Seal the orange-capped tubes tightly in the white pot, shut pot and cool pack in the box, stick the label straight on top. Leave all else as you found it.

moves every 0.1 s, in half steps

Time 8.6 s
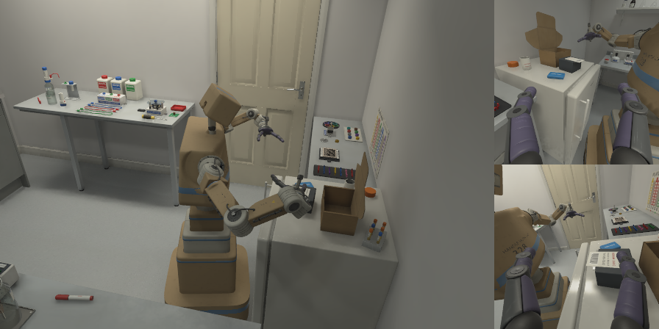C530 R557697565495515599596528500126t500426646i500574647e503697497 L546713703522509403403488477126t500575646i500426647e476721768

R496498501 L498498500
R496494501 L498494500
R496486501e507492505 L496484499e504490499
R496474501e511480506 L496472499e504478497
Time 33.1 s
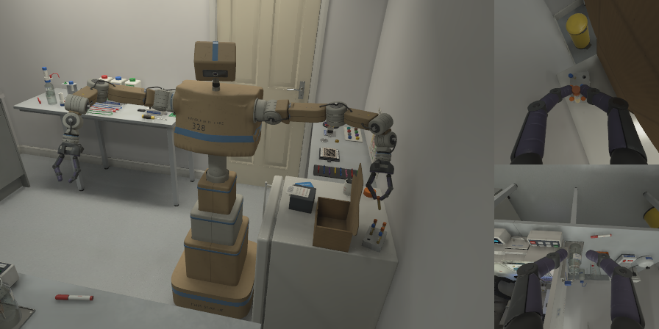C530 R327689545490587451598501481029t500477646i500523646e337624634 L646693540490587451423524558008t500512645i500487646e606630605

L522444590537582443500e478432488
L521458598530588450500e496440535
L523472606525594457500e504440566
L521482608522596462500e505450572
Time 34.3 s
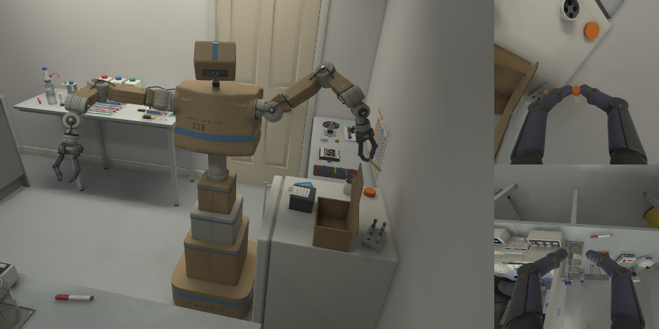C530 R327689546490587451598501480029t500477646i500523646e337624634 L647676591538593498585467542008t500512645i500487646e597597639

L452476559569572478500
L455482559573566485500
L468502558572560493500
L484528558569554500500
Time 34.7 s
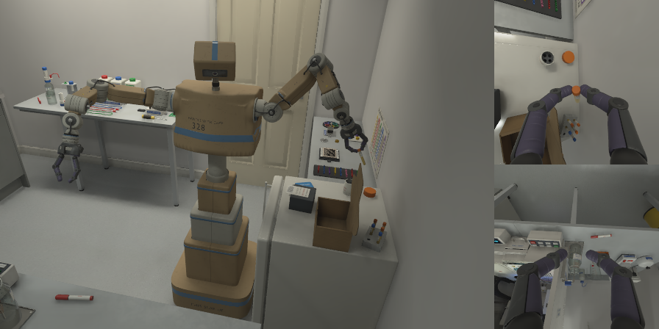C530 R327689546490587451598501481029t500477646i500523646e337624634 L639673603554582519584450477008t500512645i500487646e588588634

L503558554562546505500
L518582554558542508500
L525594552552538509500e540554430
L527596552550538509500e538564426
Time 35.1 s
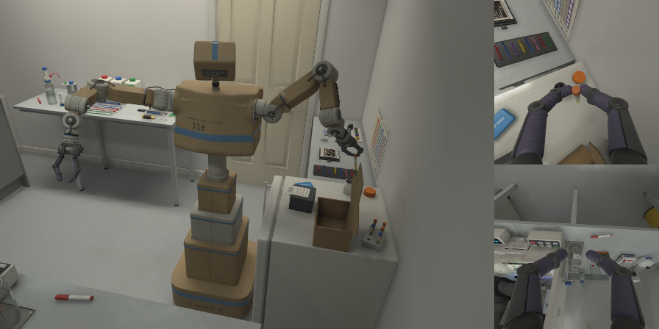C530 R327689546490587451598500481029t500477646i500523646e337624634 L641688614559573534571473435008t500512645i500487646e594594621

L525590548546534508500e540574438
L519582541540530507500
L513558528527520503500
L507536517514512502500
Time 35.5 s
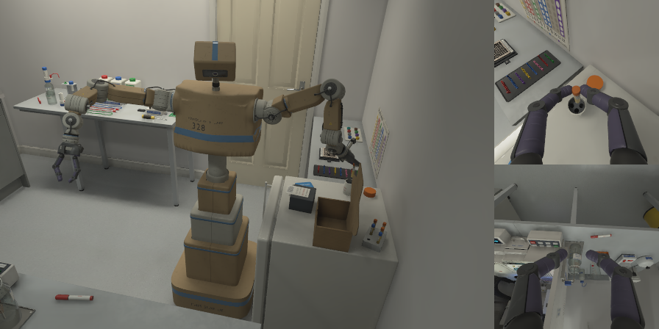C530 R327689546490587451598501481029t500477646i500523646e337624634 L646705622564565541556497417008t500512645i500487646e601609611

L501516508
L499506506
L499500504500500500500
hold
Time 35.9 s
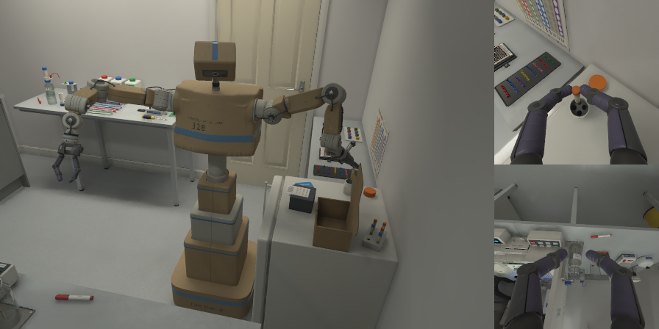C530 R327689546490587451598500481029t500477646i500523646e337624634 L646707623564564542555500416008t500512645i500487646e602612610

hold
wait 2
L502498500
hold
hold
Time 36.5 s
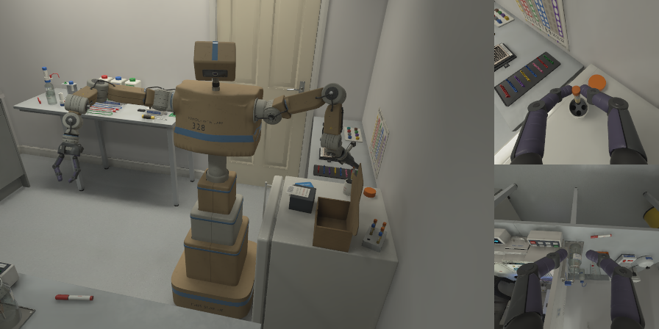C530 R327689546490587451598501481029t500477646i500523646e337624634 L647707623564564542555500416008t500512645i500487646e602612610

hold
L502500502500500502500
L504504501502500502500
L504518501
L502532502
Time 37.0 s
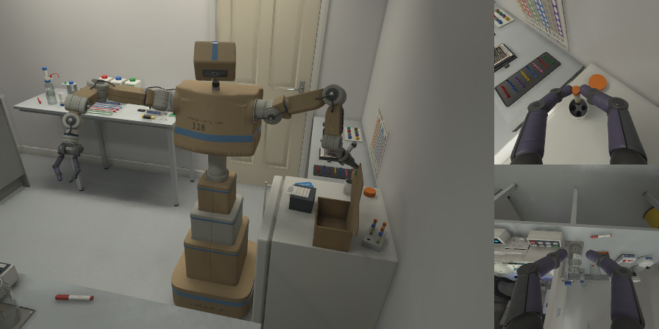C530 R327689546490587451598500481029t500477646i500523646e337624634 L647709623564564543555501416008t500512645i500487646e603614610

L502536502
L503534504
L500542502
L498548502
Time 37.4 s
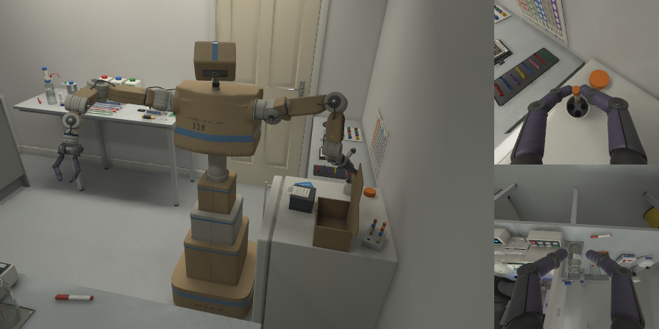C530 R327689546490587451598501481029t500477646i500523646e337624634 L648716623564564543555501416008t500512645i500487646e606622609

L498544502
L500534502
L500518502
hold
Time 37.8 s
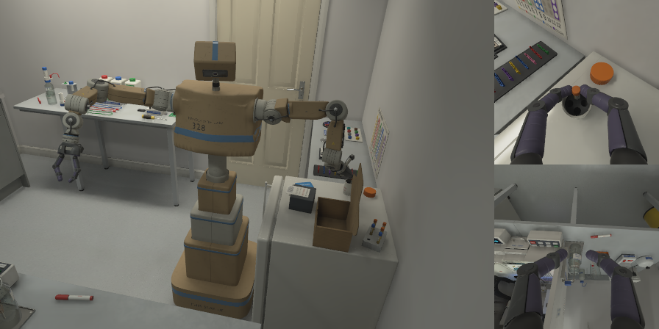C530 R327689546490587451598501481029t500477646i500523646e337624634 L648725623564564543555501416008t500512645i500487646e608630610

hold
L498496502
Lt500490496i500516493
Lt500497499i500506498
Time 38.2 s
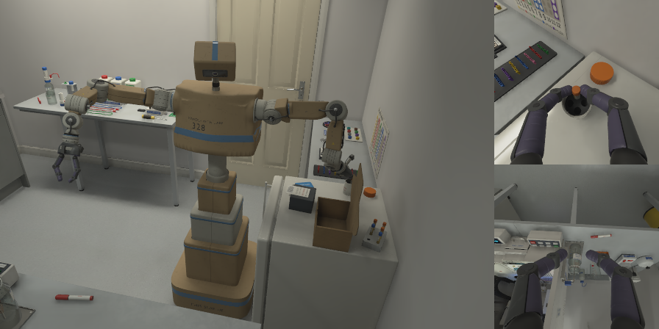C530 R327689546490587451598501481029t500477646i500523646e337624634 L648725623564564542555501416009t500513645i500487646e608630610

Lt500501500i500499500
Lt500503500i500497500
Lt500504500i500495500
Lt500512500i500489500
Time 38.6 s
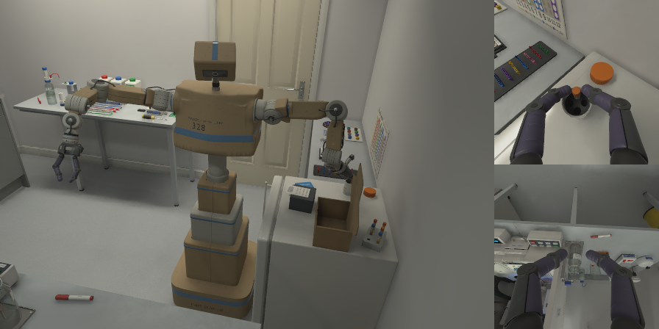C530 R327689546490587451598501481029t500477646i500523646e337624634 L648725623564564542555501416017t500517646i500483646e608630610

Lt500510500i500491500
hold
hold
hold
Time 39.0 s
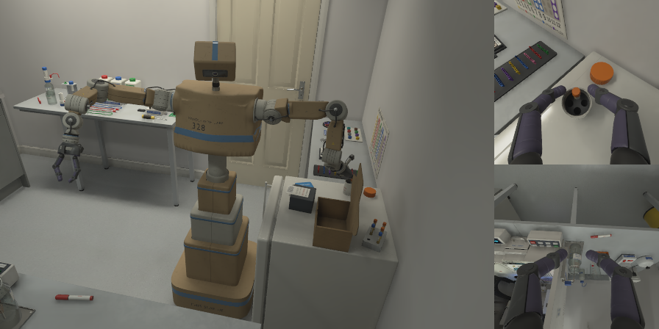C530 R327689546490587451598501481029t500477646i500523646e337624634 L648725623564564542555501416034t500526646i500475646e608630610

L500494502
L500482498
L499468492496502501500
L496450474488502502500
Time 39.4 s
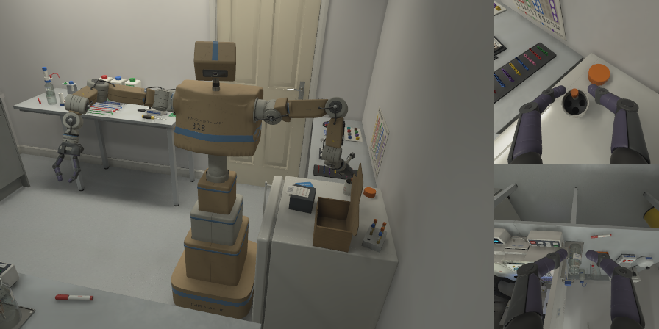C530 R327689546490587451598501480029t500477646i500523646e337624634 L648721621564565541554500416034t500526646i500475646e607627609

L492436457480502503500
L493430436472502505500
L499434425467504508500
L514448416464504514500
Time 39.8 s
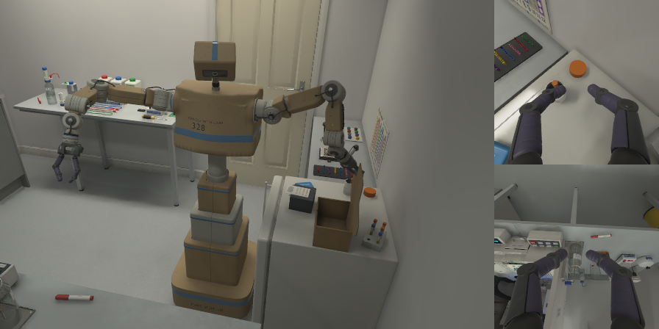C530 R327689546490587451598501480029t500477646i500523646e337624634 L647708607562574525552485416034t500526646i500475646e602610612

L529462414463502519500
L539478412461498523500
L542490405458494528500
L532502403453490533500
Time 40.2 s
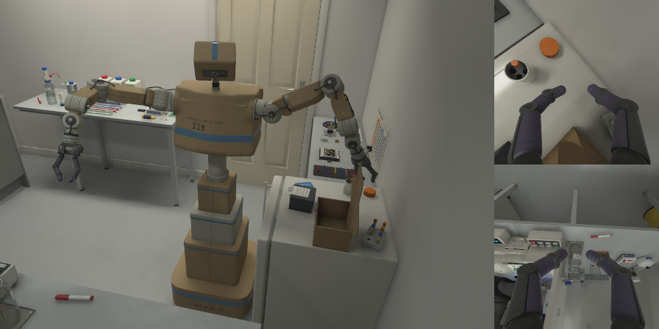C530 R327689546490587451598500481029t500477646i500523646e337624634 L654705587547588504559473424034t500526646i500475646e602606620

L519508401447484536500
L507514401444478538500
L500518398442474541500
L498522397442468543500
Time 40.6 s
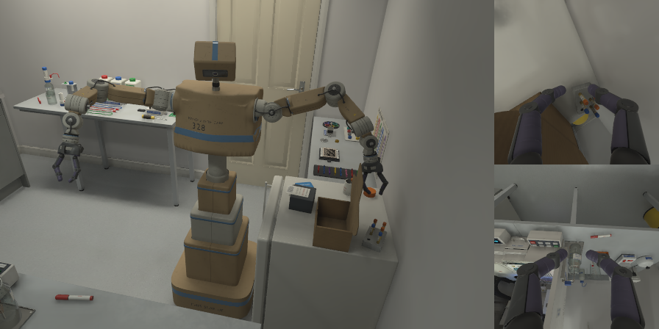C530 R327689546490587451598500481029t500477646i500523646e337624634 L654709565522594473578467447034t500526646i500475646e607616624

L496526397444464540500
L495528399450452539500
L495530399456440540500
L494530406464432539500
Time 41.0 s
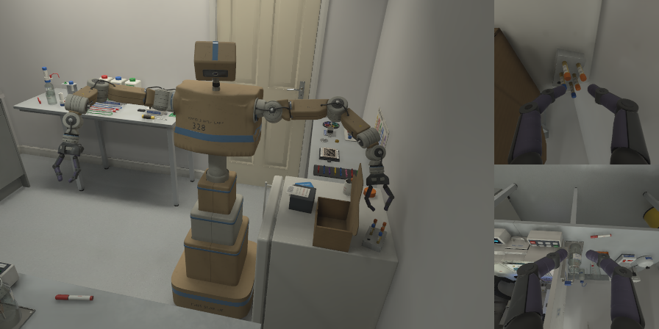C530 R327689546490587451598501481029t500477646i500523646e337624634 L653715543510585449598482489034t500526646i500475646e611632621

L493528416470434536500
L493520438478450526500
L495514460487466517500
L497504484493484507500
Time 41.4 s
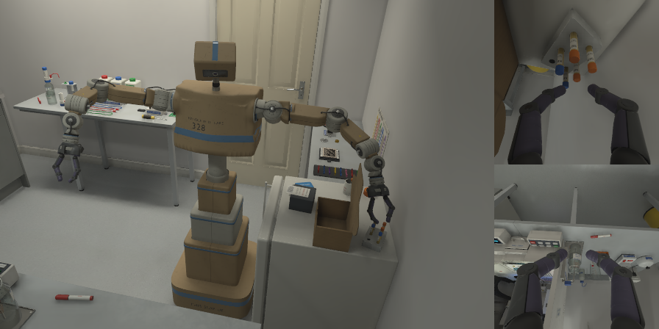C530 R327689545490587451598501481029t500477646i500523646e337624634 L653719532513580442598499520034t500526646i500475646e611642615

L499500496496494503500
hold
hold
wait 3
L497494505
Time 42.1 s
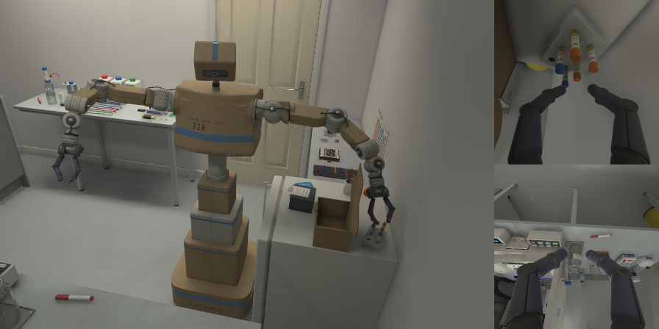C530 R327689546490587451598501481029t500477646i500523646e337624634 L653719531514580441597500523034t500526646i500475646e611643614

hold
L497496505
hold
hold
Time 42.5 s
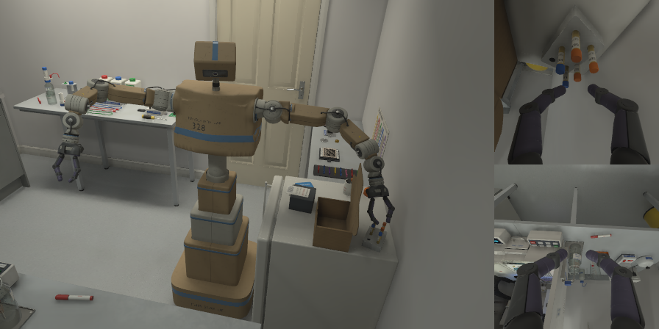C530 R327689546490587451598501481029t500477646i500523646e337624634 L653719531514580441597500523034t500526646i500475646e611642615

L498502500t500496500i500504500
L500508498
L501520496500498500500t500496500i500504500
L501526494t500496500i500504500
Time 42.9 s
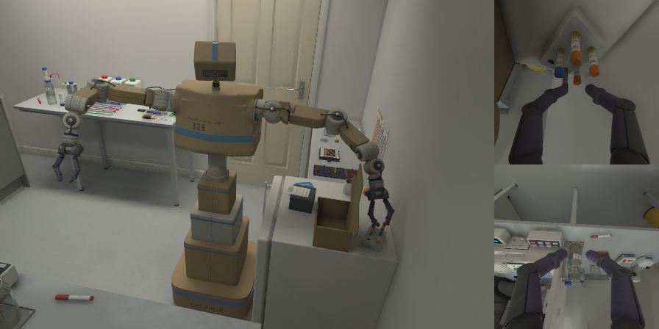C530 R327689546490587451598501481029t500477646i500523646e337624634 L653722530514580442597500524026t500521646i500479646e610644613

L501526494t500496500i500504500
L501518496t500496500i500504500
L500510500t500496500i500504500
Lt500496500i500504500
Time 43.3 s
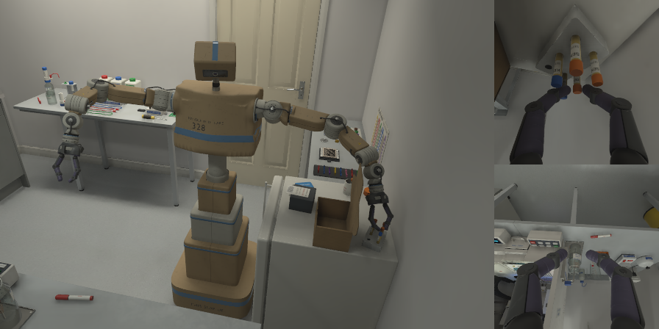C530 R327689546490587451598501481029t500477646i500523646e337624634 L653726529514580442597500524016t500516646i500484646e609649610

Lt500496500i500504500
Lt500496500i500504500
L498496502t500501500i500500501
Lt500495498i500508497
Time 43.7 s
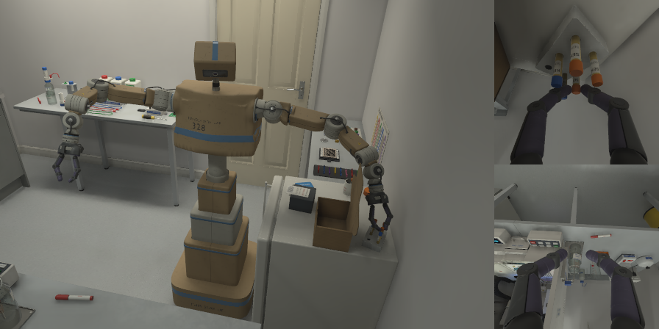C530 R327689546490587451598501481029t500477646i500523646e337624634 L653726529514580442597500524013t500515646i500485647e609649610

Lt500490495i500517492
Lt500485493i500522489
Li500520491
L499494504t500486494i500520491
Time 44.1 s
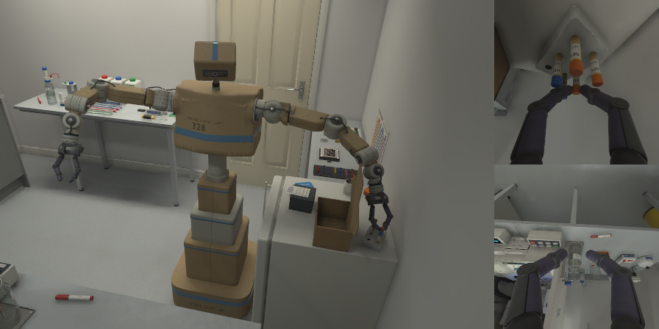C530 R327689546490587451598501481029t500477646i500523646e337624634 L653726529514580442597500524009t500513645i500487646e609649610

L499486504
L498474502
L498454502
L496434503
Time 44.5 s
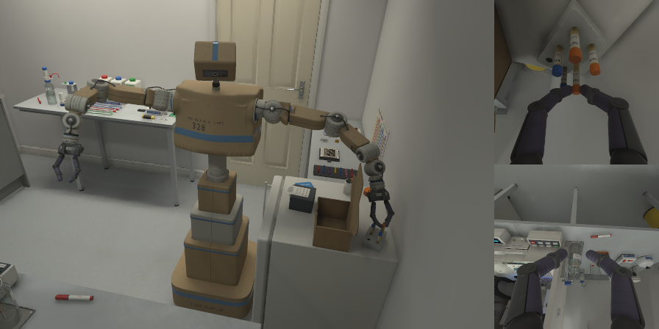C530 R327689546490587451598501481029t500477646i500523646e337624634 L654720528515580442597500524009t500512645i500487646e610646611

L497420505
L499416504
L497430505
L496452503
